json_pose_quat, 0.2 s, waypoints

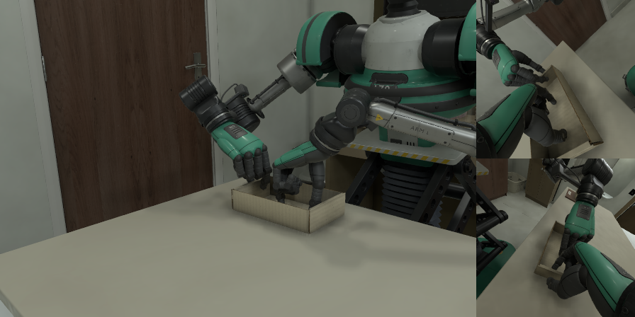R 440 -104 37, -21 4 -98, 2 100 4, 8, tips 16 31 124, 16 62 124, 7 45 63, -10 42 57, -22 42 52. L 446 7 17, 14 0 -99, -7 100 -1, 36, tips 13 -12 124, 15 -83 125, 6 -44 73, -10 -41 64, -22 -39 58. Base. Camera 1052 521 319, -65 -72 -25, -74 67 -3
{"right": {"position": [0.440, -0.104, 0.037], "rotation": [0.105, -0.007, -0.994, -0.021], "gripper": 0.008, "thumb": [0.016, 0.031, 0.124], "index": [0.016, 0.062, 0.124], "middle": [0.007, 0.045, 0.063], "ring": [-0.010, 0.042, 0.057], "little": [-0.022, 0.042, 0.052]}, "left": {"position": [0.446, 0.007, 0.017], "rotation": [0.072, -0.033, 0.997, -0.001], "gripper": 0.036, "thumb": [0.013, -0.012, 0.124], "index": [0.015, -0.083, 0.125], "middle": [0.006, -0.044, 0.073], "ring": [-0.010, -0.041, 0.064], "little": [-0.022, -0.039, 0.058]}, "base": [0.000, 0.000, 0.000]}

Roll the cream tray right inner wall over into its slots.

{"right": {"position": [0.440, -0.105, 0.066], "rotation": [0.098, -0.012, -0.995, -0.018], "gripper": 0.034, "thumb": [0.016, 0.012, 0.125], "index": [0.015, 0.083, 0.125], "middle": [0.006, 0.043, 0.071], "ring": [-0.010, 0.039, 0.061], "little": [-0.021, 0.039, 0.058]}, "left": {"position": [0.447, 0.008, 0.046], "rotation": [0.069, -0.036, 0.997, -0.003], "gripper": 0.040, "thumb": [0.015, -0.009, 0.124], "index": [0.015, -0.084, 0.125], "little": [-0.021, -0.039, 0.059]}, "base": [0.000, 0.000, 0.001]}
